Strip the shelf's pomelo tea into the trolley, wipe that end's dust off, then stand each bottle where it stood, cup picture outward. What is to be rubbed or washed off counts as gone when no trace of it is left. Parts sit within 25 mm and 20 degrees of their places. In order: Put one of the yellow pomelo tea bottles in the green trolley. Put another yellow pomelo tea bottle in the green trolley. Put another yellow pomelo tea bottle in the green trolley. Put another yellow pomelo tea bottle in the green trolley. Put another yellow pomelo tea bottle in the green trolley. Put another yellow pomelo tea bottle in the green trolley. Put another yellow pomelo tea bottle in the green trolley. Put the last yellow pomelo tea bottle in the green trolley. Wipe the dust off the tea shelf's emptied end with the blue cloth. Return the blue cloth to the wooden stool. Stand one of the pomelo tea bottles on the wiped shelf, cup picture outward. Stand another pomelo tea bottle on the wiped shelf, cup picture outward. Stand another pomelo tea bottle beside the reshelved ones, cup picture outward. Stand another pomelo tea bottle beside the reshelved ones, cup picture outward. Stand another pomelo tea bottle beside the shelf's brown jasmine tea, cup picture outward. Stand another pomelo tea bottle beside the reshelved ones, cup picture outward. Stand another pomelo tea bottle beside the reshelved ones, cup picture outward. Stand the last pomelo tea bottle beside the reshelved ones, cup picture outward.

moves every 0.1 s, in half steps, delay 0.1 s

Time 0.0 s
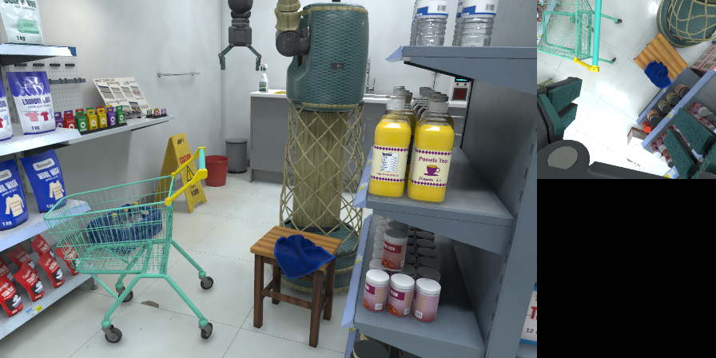C517 R473508613500600500600500502112e511359682

hold
B500500498
B500500492
B500500483
B500500475
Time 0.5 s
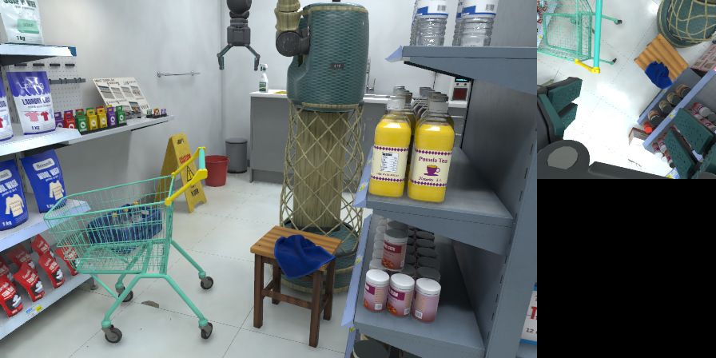C517 R470508615500600501600500499112e509359684

R497500503 B500500467
B500500460
B500500452
B500500446
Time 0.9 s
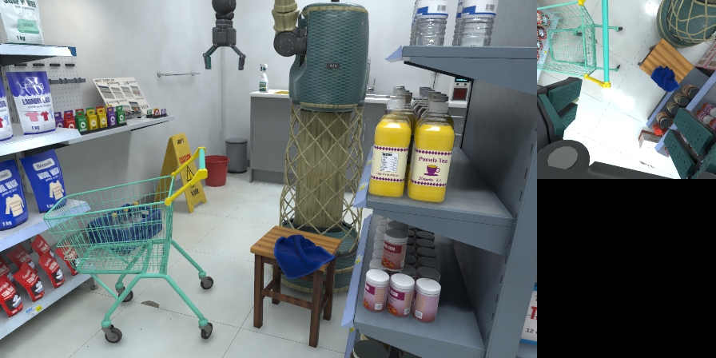C517 R455508627500600501599500489112e503359690

R499498503 B500500440
B500500434
B500500429
B500500425
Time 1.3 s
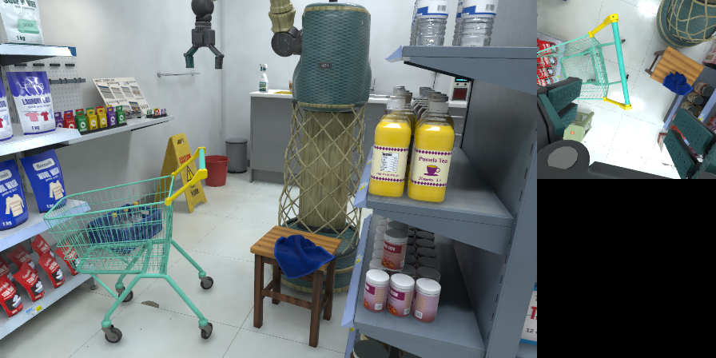C517 R429508657500600501595500468112e488359710

B500500422
R501500502 B500500420
B500500419
B500500418
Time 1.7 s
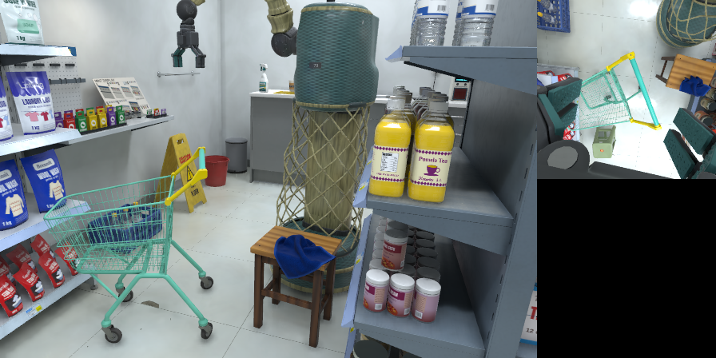C517 R408508696501600500584500446112e478359734

B500500418
B500500419
B500500421
B500500424
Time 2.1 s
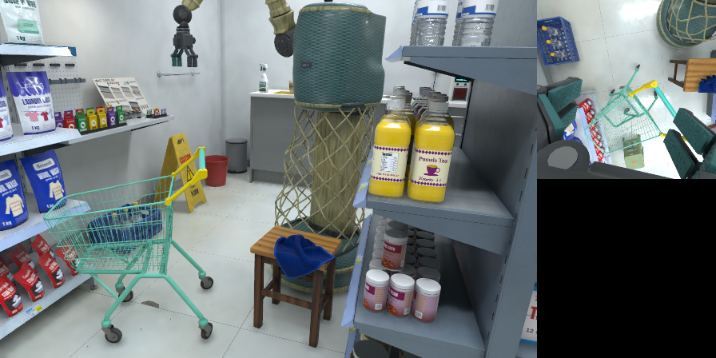C517 R397508740501600500569500427112e474359759

B500500427
B500500431
B500500437
B500500443
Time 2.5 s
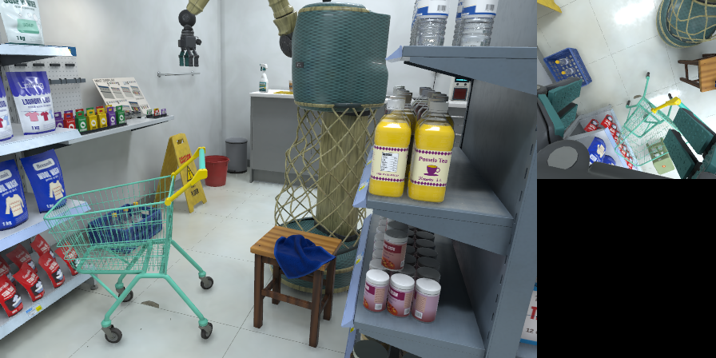C517 R396508775501600500554500416112e475359777

R501498496 B500500449
B500500455
B500500463
B500500471
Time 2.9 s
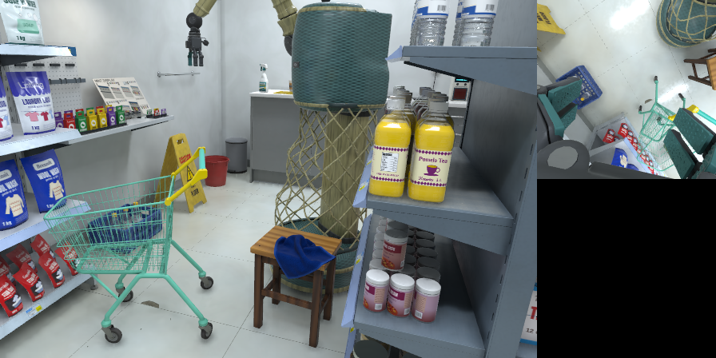C517 R400508802501600500541500409112e478359793

R500500496 B500500479
B500500487
R500500496 B501500495
B511500500
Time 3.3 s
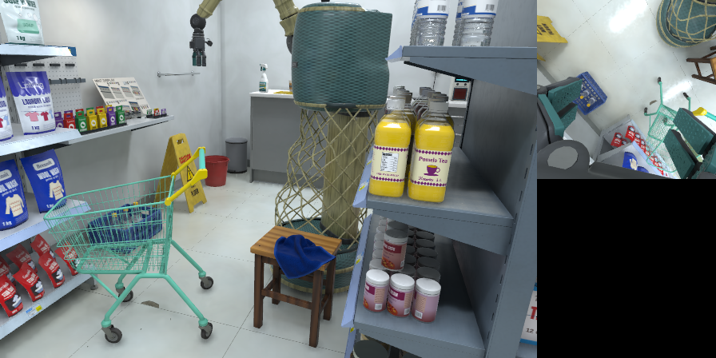C517 R403508811500600500535500406112e481359800

B526500501
B537500501
R490506495 B542500501
B540500500
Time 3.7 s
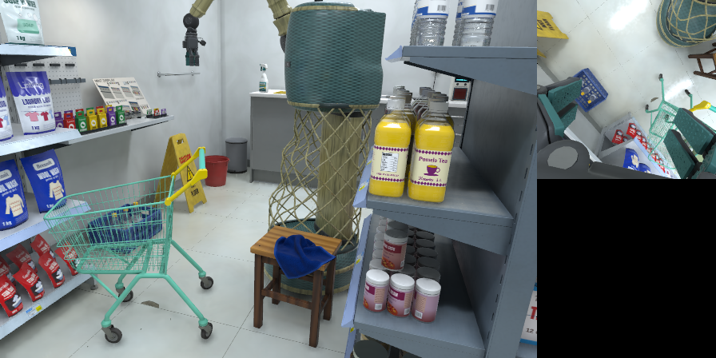C517 R388509806501600500536500407112e467359794

B530500500
hold
B504500506
B501500516
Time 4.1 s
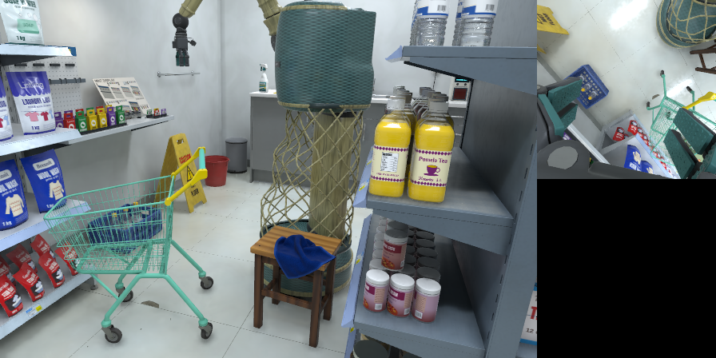C517 R381509803501600500536500407112e460360791

B500500527
R494502494 B500500538
R497500494 B500500548
B499500556
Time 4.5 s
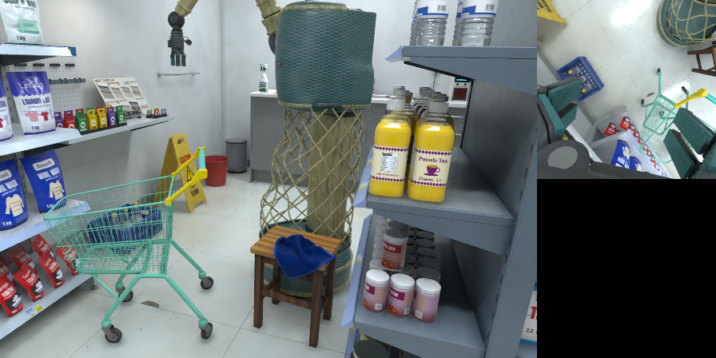C517 R376508782501600500546500411112e456360780

B499500563
B500500570
R499502496 B500500574
B500500577
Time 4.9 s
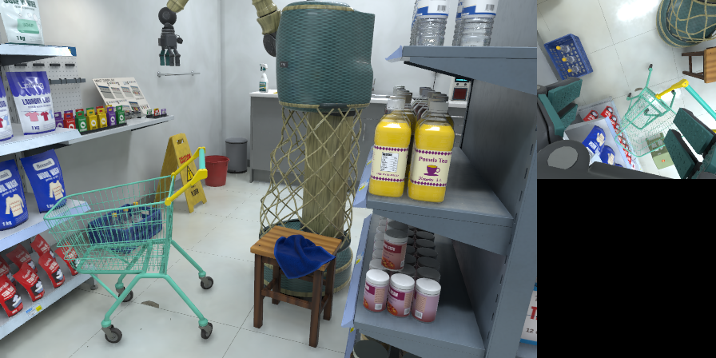C517 R375508749500600500561500421112e453359764

R503498499 B500500579
B500500578
B500500576
B500500572
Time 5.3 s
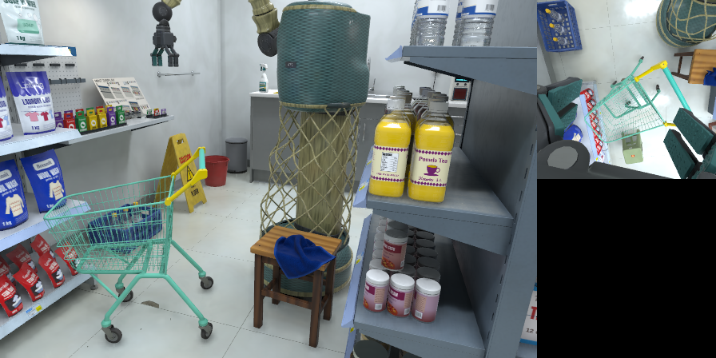C517 R381508706500600501578500438112e454360739

B500500566
B500500559
B500500552
R500498503 B500500543
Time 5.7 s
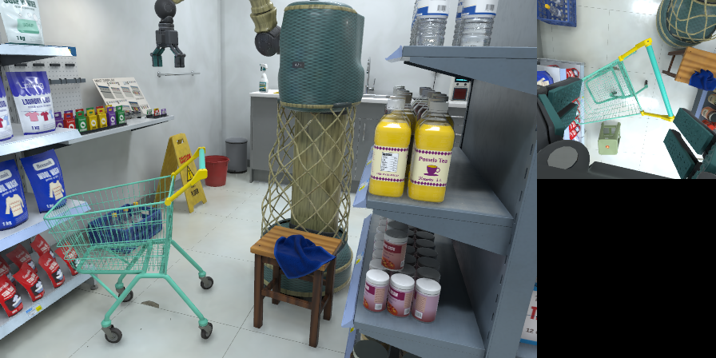C517 R396508670500600501590500455112e461360714

B500500532
R500500503 B500500520
B500500509
R498500504
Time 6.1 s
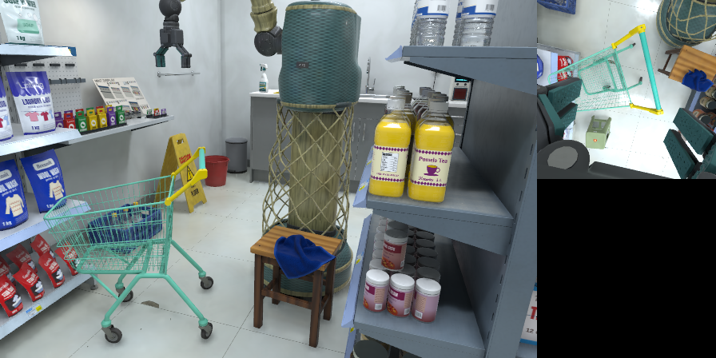C517 R402508659500600501592500462112e464360708

hold
hold
hold
hold
